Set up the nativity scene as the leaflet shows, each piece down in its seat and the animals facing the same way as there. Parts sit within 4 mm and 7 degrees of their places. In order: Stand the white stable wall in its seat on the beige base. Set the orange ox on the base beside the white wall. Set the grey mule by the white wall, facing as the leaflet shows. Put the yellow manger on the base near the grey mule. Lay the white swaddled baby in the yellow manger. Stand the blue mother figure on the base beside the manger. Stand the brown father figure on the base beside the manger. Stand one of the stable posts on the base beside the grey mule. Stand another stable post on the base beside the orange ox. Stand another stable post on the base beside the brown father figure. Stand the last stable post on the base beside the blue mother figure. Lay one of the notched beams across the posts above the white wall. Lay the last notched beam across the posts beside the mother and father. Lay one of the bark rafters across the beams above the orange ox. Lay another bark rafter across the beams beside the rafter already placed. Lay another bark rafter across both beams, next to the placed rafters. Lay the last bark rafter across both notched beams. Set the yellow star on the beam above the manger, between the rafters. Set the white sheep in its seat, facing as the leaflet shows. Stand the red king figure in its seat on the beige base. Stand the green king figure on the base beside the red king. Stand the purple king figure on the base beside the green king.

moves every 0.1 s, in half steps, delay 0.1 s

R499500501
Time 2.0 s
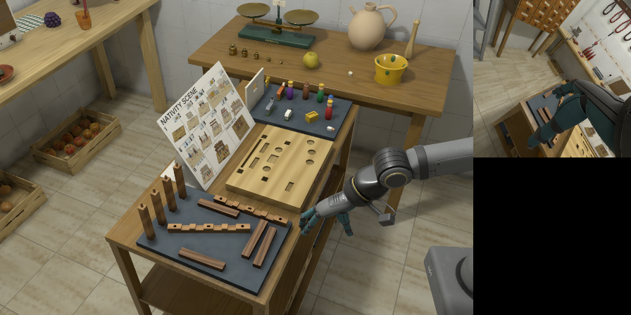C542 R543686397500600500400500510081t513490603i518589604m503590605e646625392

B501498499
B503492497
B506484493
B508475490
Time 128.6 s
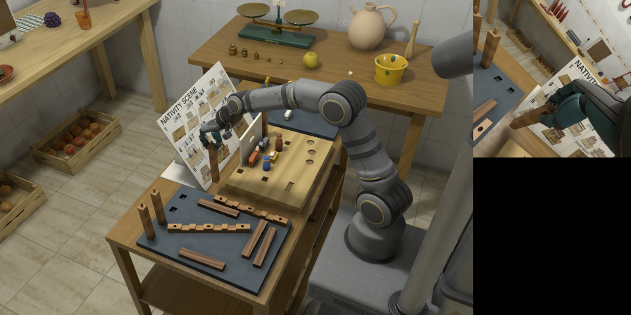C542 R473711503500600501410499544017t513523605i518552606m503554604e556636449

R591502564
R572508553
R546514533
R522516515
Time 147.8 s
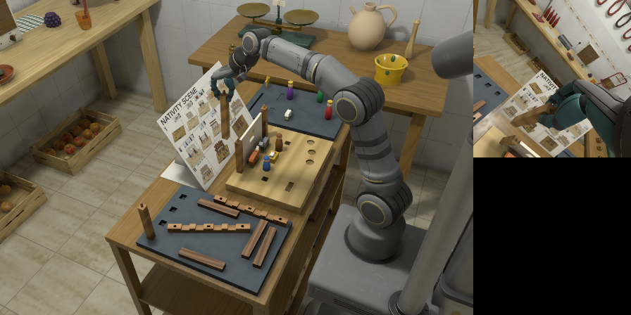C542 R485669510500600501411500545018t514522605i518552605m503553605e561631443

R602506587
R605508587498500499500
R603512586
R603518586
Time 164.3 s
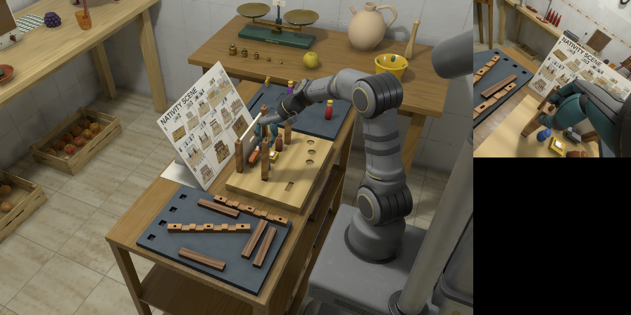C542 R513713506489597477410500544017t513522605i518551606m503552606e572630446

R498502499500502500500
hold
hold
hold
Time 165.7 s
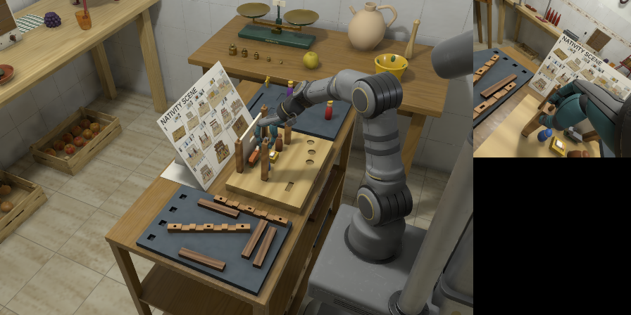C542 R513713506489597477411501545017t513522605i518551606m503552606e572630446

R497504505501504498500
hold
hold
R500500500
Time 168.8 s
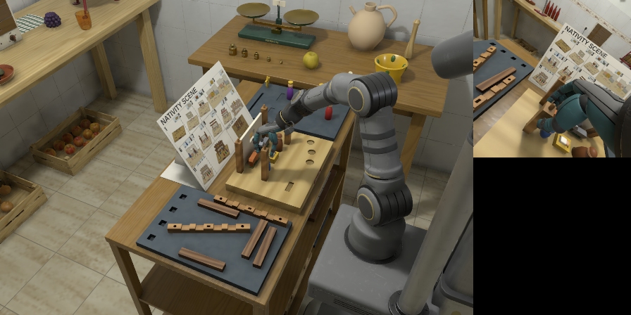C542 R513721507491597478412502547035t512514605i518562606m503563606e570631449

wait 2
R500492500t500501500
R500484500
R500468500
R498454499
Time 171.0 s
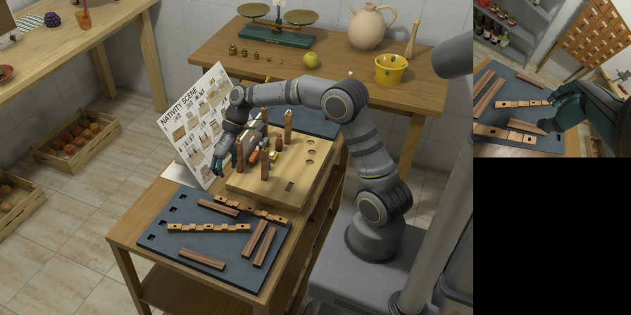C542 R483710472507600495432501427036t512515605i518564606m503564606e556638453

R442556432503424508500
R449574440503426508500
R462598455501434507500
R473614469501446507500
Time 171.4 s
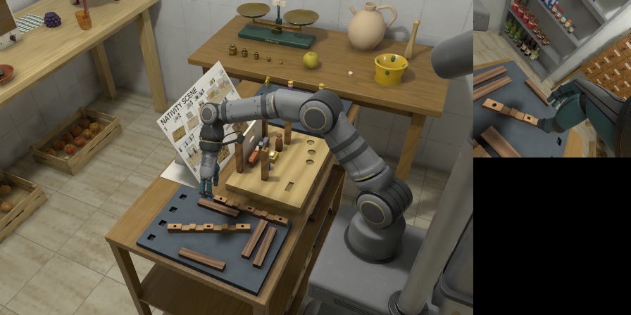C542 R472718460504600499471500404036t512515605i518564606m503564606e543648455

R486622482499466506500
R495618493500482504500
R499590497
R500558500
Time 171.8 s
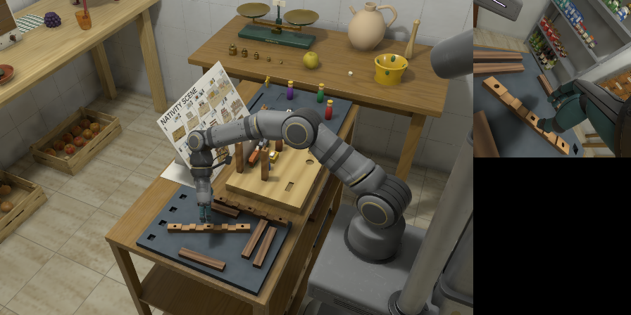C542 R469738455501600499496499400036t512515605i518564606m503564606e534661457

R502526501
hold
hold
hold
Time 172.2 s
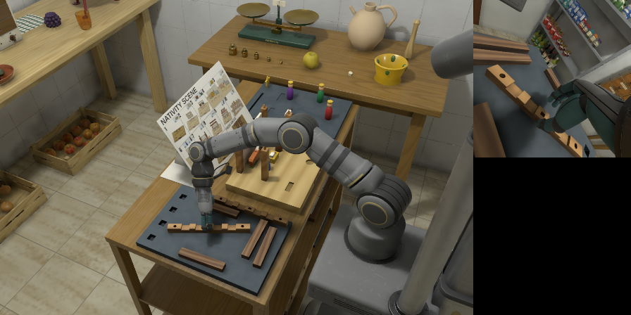C542 R469746455500600500497500400036t512515605i518564606m503564606e532665458

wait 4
R502498501
hold
hold
hold
R498508499
R496518500
R496528500
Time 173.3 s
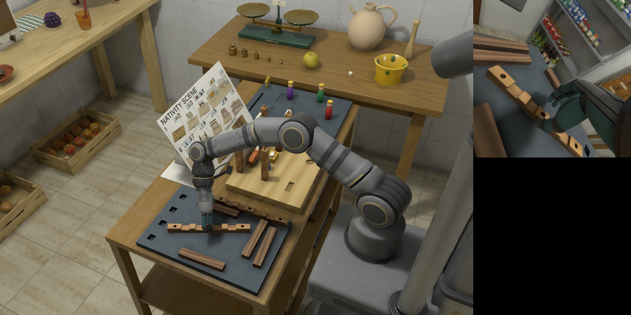C542 R469746455500600500497500400036t512515605i518564606m503564606e533665458

R496532500
R497524501
R500516500
hold
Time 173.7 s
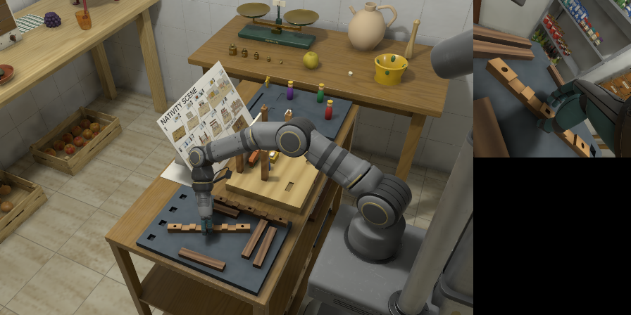C542 R468751455500600500497500400036t512515605i518564606m503564606e531668459

hold
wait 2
Rt500506500i499493500m500494500
hold
Rt500506500i500493500m500494500
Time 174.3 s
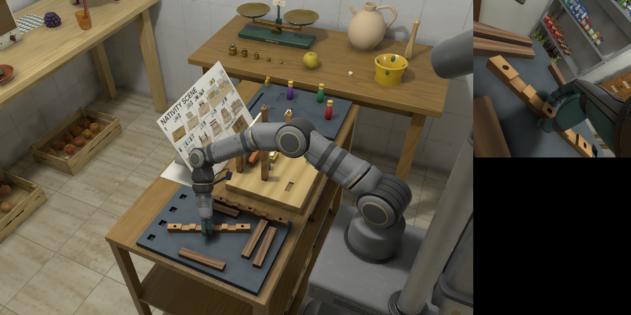C542 R468752455500600500497500400034t512516605i518563606m503563606e531669459

Rt500506499i500492499m500494499
Rt500505500i500493500m500494500
Rt500504500i500493500m500494500
Rt500499500i500499500m500495500
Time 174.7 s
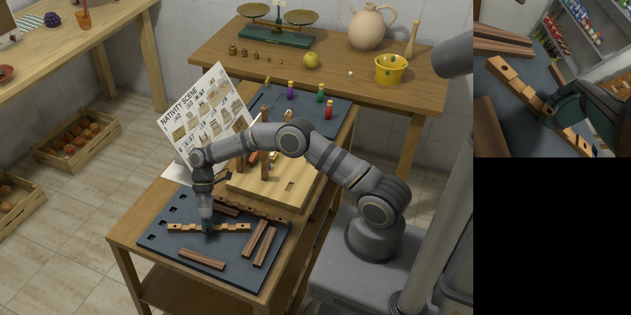C542 R468752455500600500497500400019t513523605i518554606m503555605e531669459

Rt500503499i500496499m500499499
hold
Rt501505499
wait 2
R500494500
R500486500
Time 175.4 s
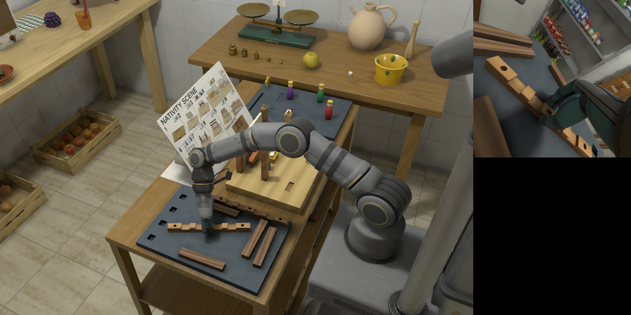C542 R468752455500600500497500400017t513523605i518552606m503553605e531669459

R500458500
R501422503
R502388505499506502500
R505368512500518500500
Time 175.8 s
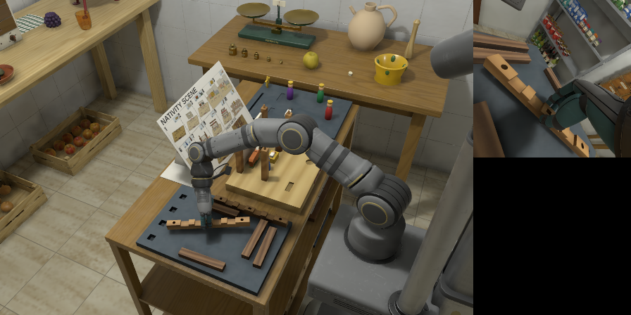C542 R468744455500600500497500400017t513523605i518552606m503553605e532665458

R512366526500532500500
R518372545500546500500
R528390569498560499500
R539408590498568499500
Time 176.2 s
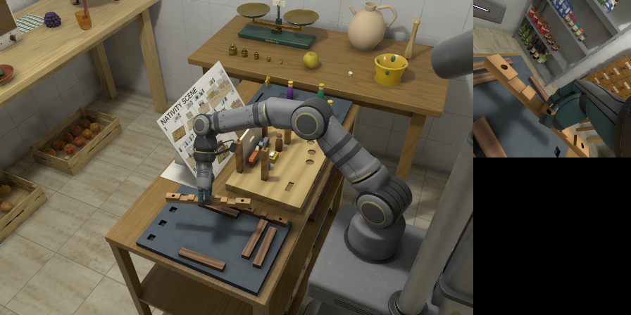C542 R470722460499600500477500403017t513523605i518552606m503553605e540652457

R546430607498572499500
R550446618500572500500
R551462623500572500500
R552470626500570500500
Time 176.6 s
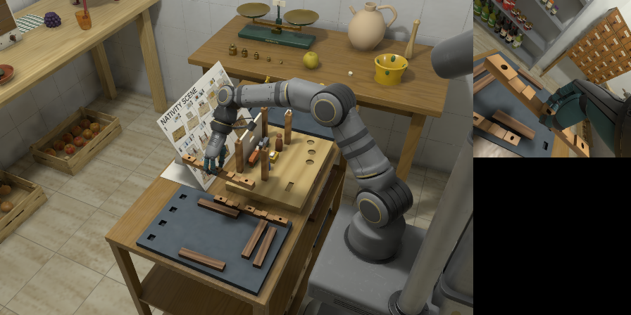C542 R477710478500600500439500421017t513523605i518552606m503553605e551643457

R554478626500570500500
R554482626501568498500
R554486626501570498500
R553488628500570500500
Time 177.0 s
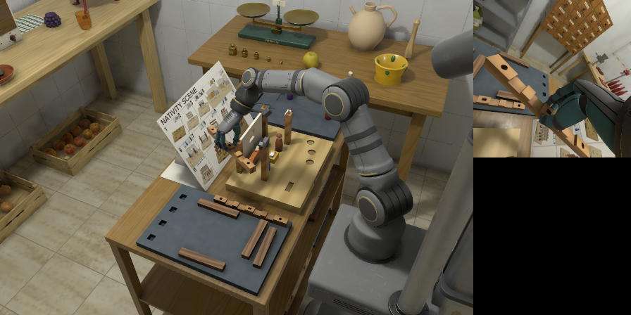C542 R487706499500600500412500452017t513523605i518552606m503553605e558640458

R555492629500572500500
R555494629500574500500
R551496623500576500500
R548496617500578500500e497508507
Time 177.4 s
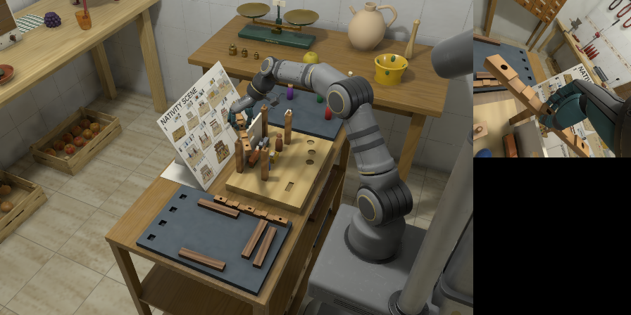C542 R496705521500600499400500493017t513523605i518552606m503553605e562641461

R540500600500576500500
R531504577501570498500
R520510550503554499500
R510514525503532499500
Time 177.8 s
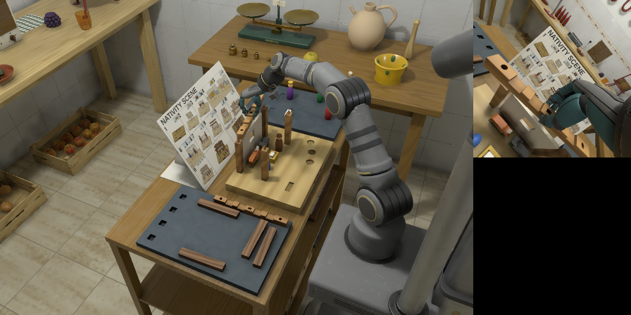C542 R503705538500600498407501536017t513523605i518552606m503553605e561642462

R501514507
hold
hold
hold
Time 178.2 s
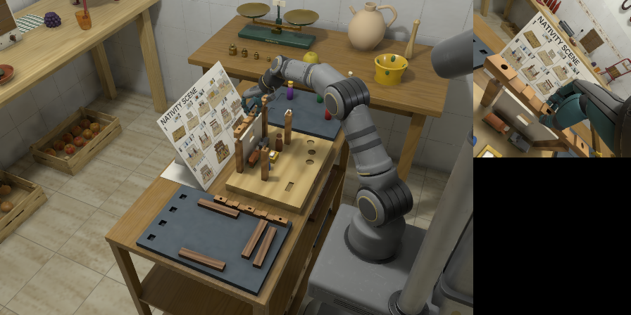C542 R503707540500600499411500545017t513523605i518552606m503553605e560642462

hold
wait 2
R499504502502502501500
R497508501504502500500
R495512502506502501500
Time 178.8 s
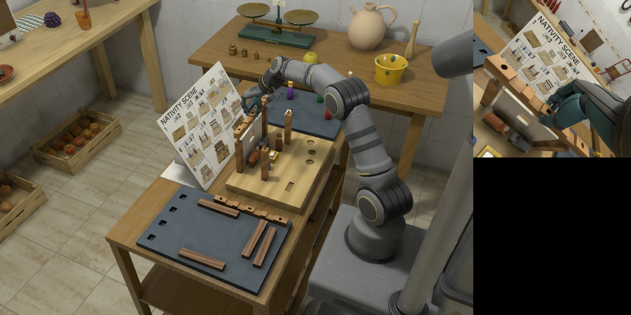C542 R503707540500600500411500545017t513523605i518552606m503553605e560642462

R495508502506502501500
R497506501
hold
hold
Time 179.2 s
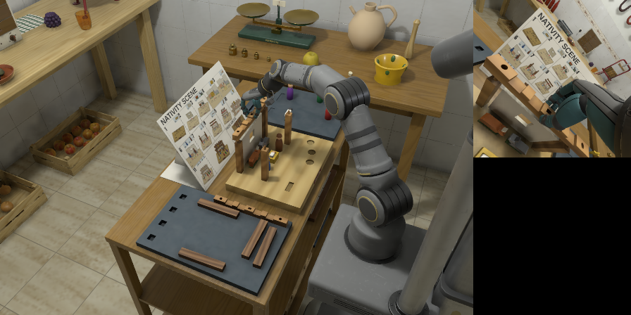C542 R503709540500600503411498546017t513523605i518552606m503553605e560642461

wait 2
R498500499501500498500
R498502499502500496500
R498506499
R498510499
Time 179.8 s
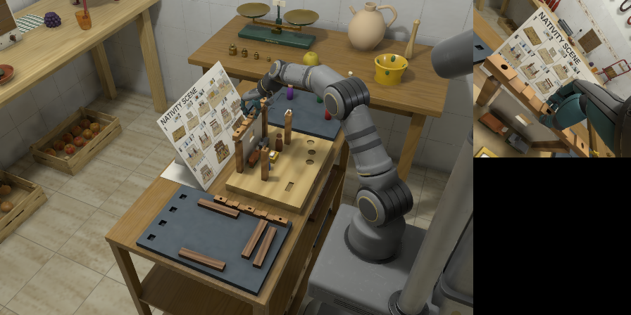C542 R503709540501600504411499546017t513523605i518552606m503553605e560642461

R500516500
R500518500
R500520500
R500516500
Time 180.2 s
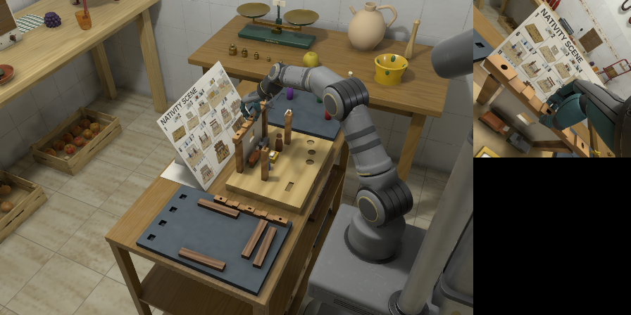C542 R503712540501600504411499546017t513523605i518552606m503553605e559642461

R500510500
R500504500
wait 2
Rt500502499i500498499
Rt500499500i500499500
Ri500501500m500501500
Rt500498500i500502500m500502500
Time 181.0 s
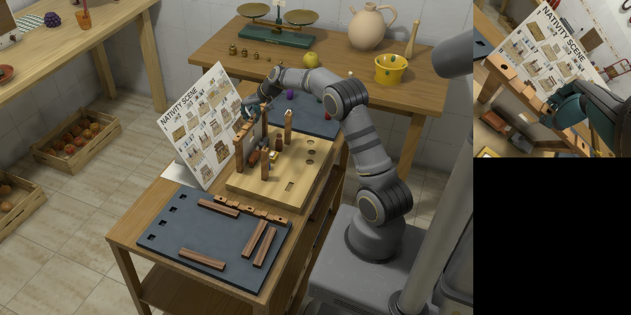C542 R503714540501600504411499546019t513522605i518552606m503553605e559642462

Rt500498500i500503500m500503500
Rt500497500i500503500m500504500
Rt500492500i500511500m500509500
Rt500495500
Ri500507499
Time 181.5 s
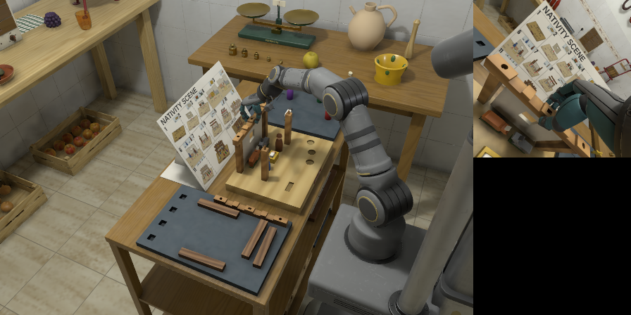C542 R503714540501600504411499546027t512518605i518557606m503558605e559642462

hold
hold
hold
R500496500
R500490500
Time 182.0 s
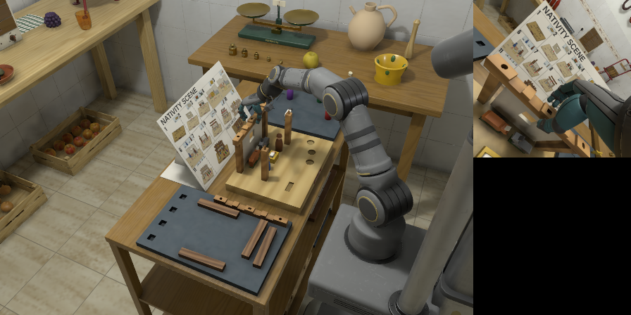C542 R503714540501600504411499546036t512515605i518564605m503564605e559642462

R500472500
R499452497500496500500
R498442481503482499500
R499446457504458497500
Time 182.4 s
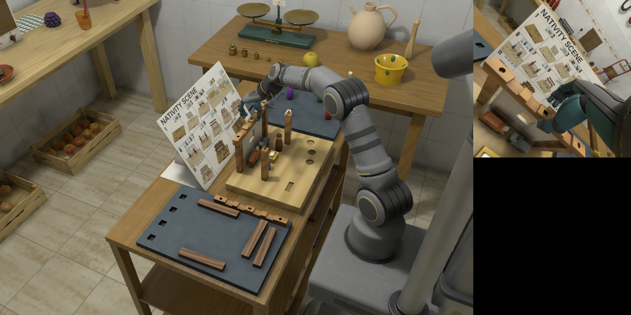C542 R503710540501600504411499546036t512515605i518564605m503564605e560642461

R497458428505438498500
R498474403505426498500
R496486385507422499500
R496494371507422499500
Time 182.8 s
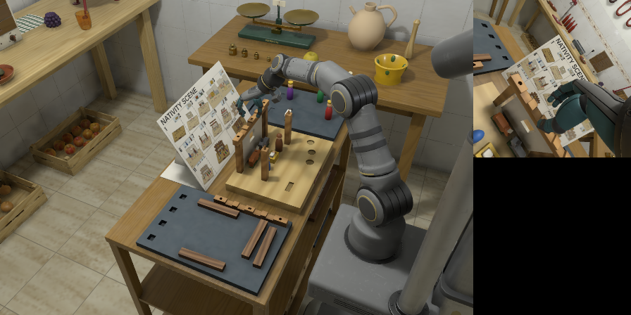C542 R502702530500600507402499518036t512515605i518564605m503564605e564637457

R496502367507424499500
R495508364506426501500
R495516364506426501500
R497522365505426503500
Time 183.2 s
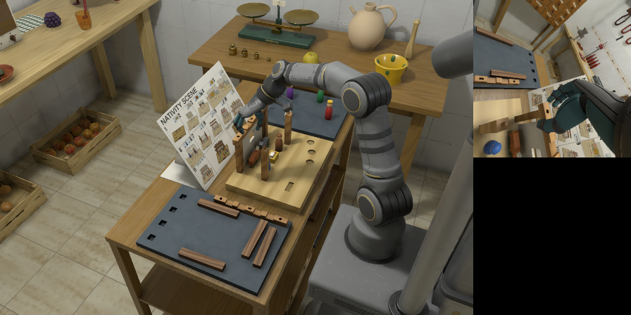C542 R501702508496599512404500473036t512515605i518564605m503564605e568632450

R497534369505426503500
R498550377505426504500
R497572392505428504500
R498594412503434504500
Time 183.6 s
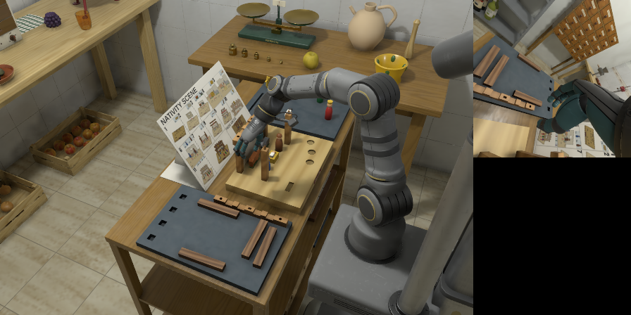C542 R501707486489599513424500435036t512515605i518564605m503564605e569629444

R499612437503446504500
R500624460501460503500
R500628478501474503500
R501626489500486500500
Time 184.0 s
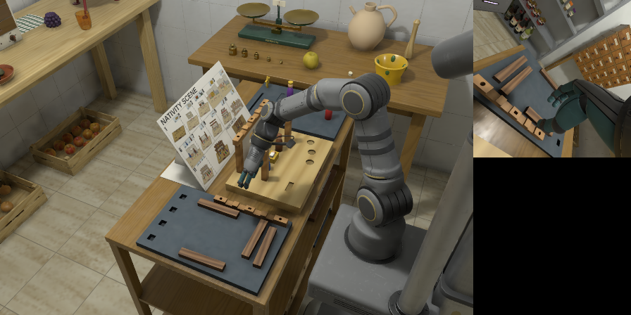C542 R500725473483598510450500413036t512515605i518564605m503564605e565633449

R502608496500494500500
R501576498
R500540500
R500516500
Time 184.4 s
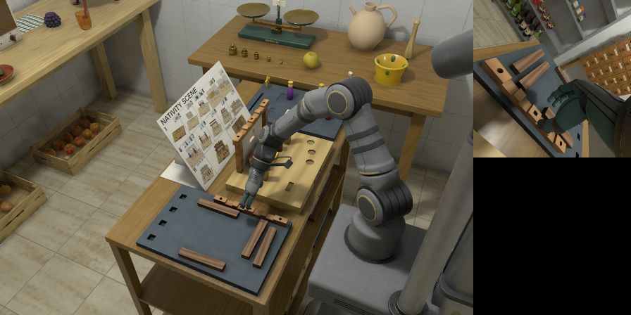C542 R500744472482598509456500410036t512515605i518564605m503564605e560640460

hold
hold
hold
R501508503
R500518504
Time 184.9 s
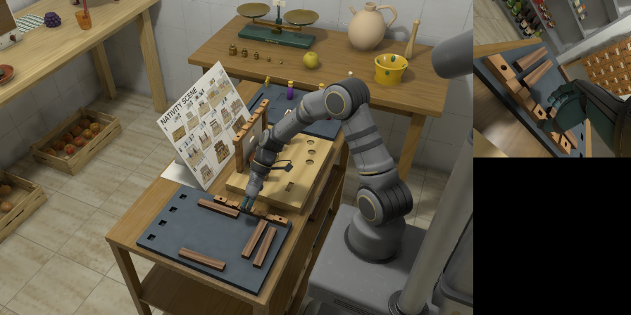C542 R500746471482598509456500410036t512515605i518564605m503564605e560641461

R500530504
R499534502
R500526500
R500516500
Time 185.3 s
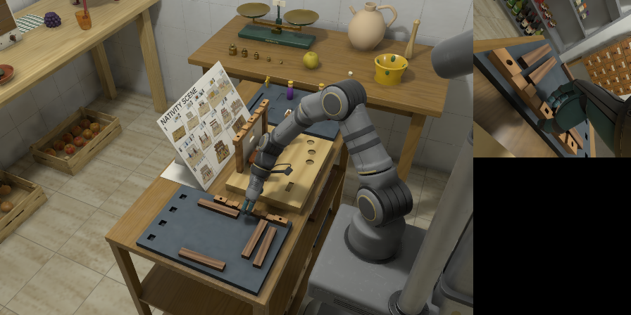C542 R500751472482598509456500410036t512515605i518564605m503564605e558644463

hold
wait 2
Rt500504500i500498500m500497500
Rt500506500i500496500m500495500
Ri500496500
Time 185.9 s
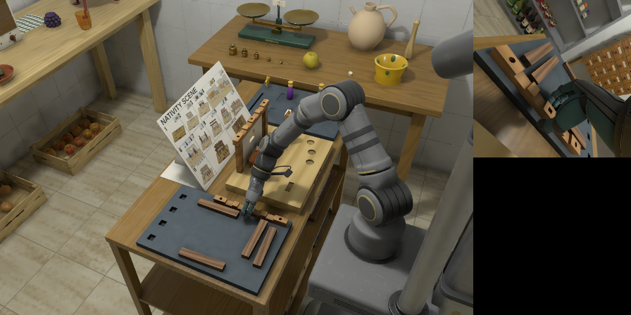C542 R500752472482598509456500410036t512515605i518564605m503563605e558645464

Rt500505500i500496500m500495500
Rt500504500i500496500m500495500
Rt500504500i500496500m500495500
Rt500504500i500496500m500495500
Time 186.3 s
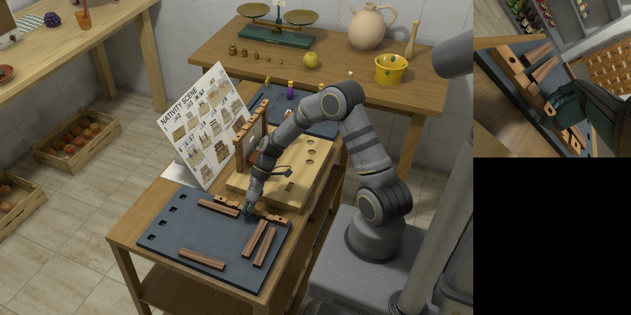C542 R500752472482598509456500410024t513522605i518559605m503557605e558645464

Rt500504500i500496500m500495500
Rt500501500i500496500m501500500
Rt500499500i500496500
Rt500503499i499500500m500498499
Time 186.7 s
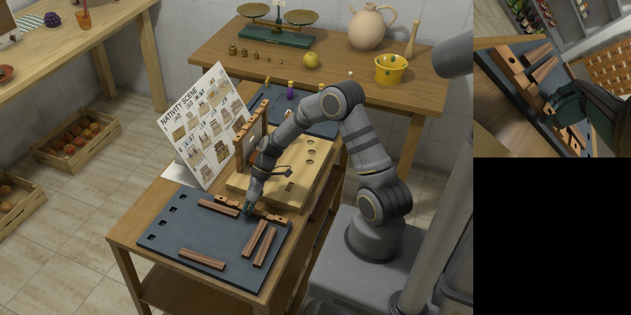C542 R500752472482598509456500410018t513523605i518554605m504555606e558645464

Rt500505499i499500500
hold
Ri500499499
R499498502
R499492502
R500478500
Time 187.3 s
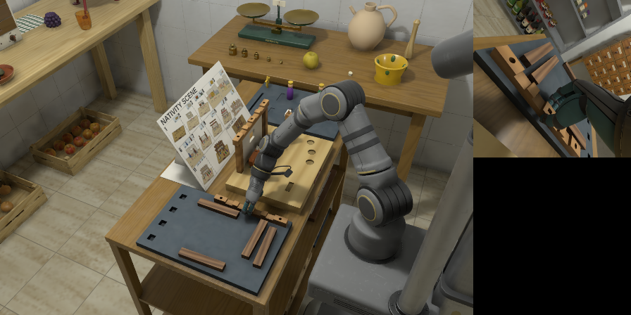C542 R500752472482598509456500410017t512525605i517555605m503554605e558645464

R500444500
R500412500
R501384503499504502500
R502374505500510500500
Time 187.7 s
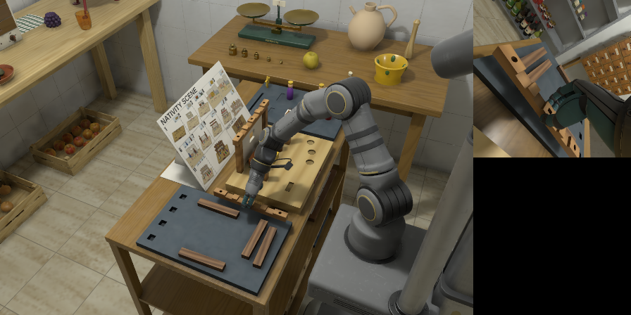C542 R500742472481598509456500410017t512525605i518555605m503554605e560641460

R504370511500518500500
R506372519500526500500
R514378536500538500500
R521388553500550500500
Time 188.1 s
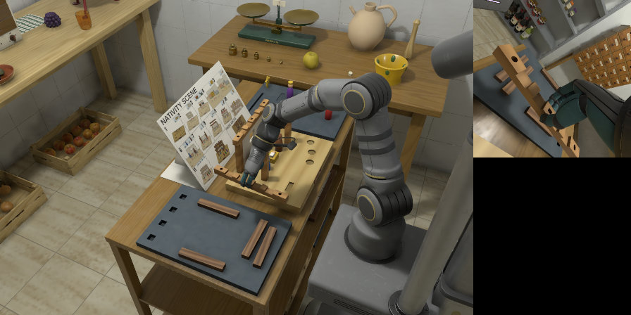C542 R501720474482598512446500416017t512525605i518555605m503554605e567632448

R531406573498562499500
R537424589498568499500
R545446604498572499500
R547460614500574500500
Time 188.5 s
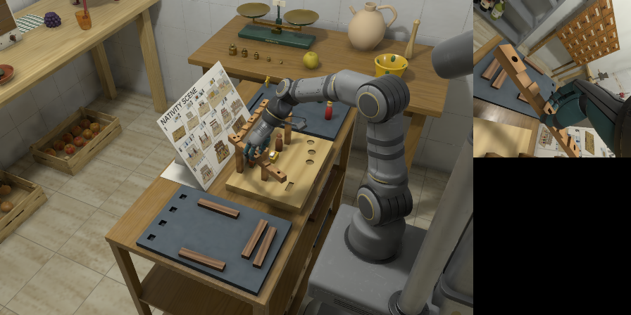C542 R507704487488598517420500440017t512525605i518555605m503554605e573627439

R548474617500576500500
R548482617500576500500
R548492617500576500500
R547498614500574500500
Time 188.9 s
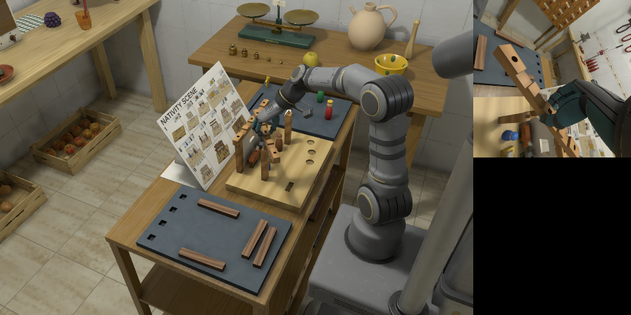C542 R515700506496598519402500481017t512525605i518555605m503554605e575627439

R542504605500574500500
R537512594500574500500
R529526574503568499500
R519536552503558499500
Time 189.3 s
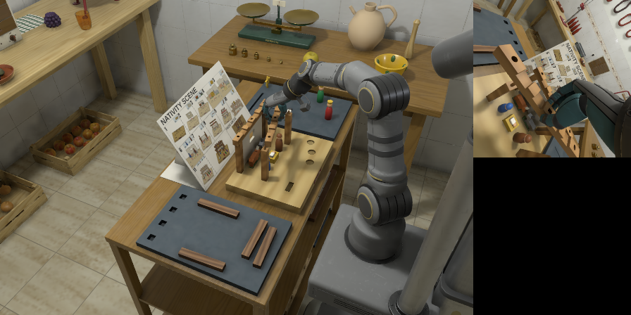C542 R523701524505598518403500525017t512525605i518555605m503554605e574628443

R510536529503536499500
R503530512
R501518503
hold
